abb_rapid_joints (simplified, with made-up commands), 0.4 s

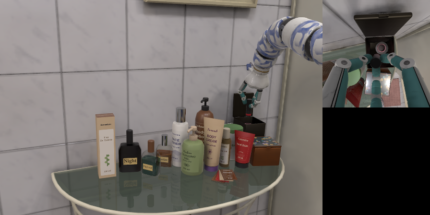R joints 44 14 -26 13 144 27 -62, 923 -353 967, 40 -10 -91, -64 -75 -20, 18, tips 0 -18 146, 15 8 146, -14 8 146. Torso joints 738. Camera -9 441 1238, 89 -38 -25, -39 -92 1
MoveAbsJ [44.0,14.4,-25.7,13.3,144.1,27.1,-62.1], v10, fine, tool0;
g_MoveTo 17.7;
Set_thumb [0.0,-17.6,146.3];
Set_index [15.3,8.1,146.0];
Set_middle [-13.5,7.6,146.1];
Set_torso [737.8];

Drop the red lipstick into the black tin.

MoveAbsJ [44.2,16.5,-23.5,9.1,149.2,23.6,-54.9], v150, fine, tool0;
g_MoveTo 2.3;
Set_thumb [1.0,-7.5,141.2];
Set_index [2.1,0.3,139.0];
Set_middle [-1.8,0.4,139.3];
